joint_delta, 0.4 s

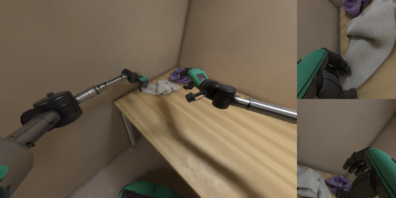R joints 83 59 -90 117 -4 -37 88, 597 -102 194, 62 25 -74, 69 28 67, 44, tips 15 18 124, 21 76 126, 4 76 125, -13 77 121, -27 78 109. L joints 73 27 -72 57 57 -39 5, 717 148 29, 17 6 -98, -88 45 -13, 36, tips 15 -21 124, 21 -72 126, 4 -72 125, -13 -73 121, -28 -75 109. Torso joints 244. Base. Head 9 38. Camera 139 13 499, 70 12 -70, 15 -99 -2

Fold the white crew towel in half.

R500500500500500500500501t500500500i500500500r500500500l500500500 L484509501508497523497501t500500500i500500500m500500500r500500500l500500500 B500500500
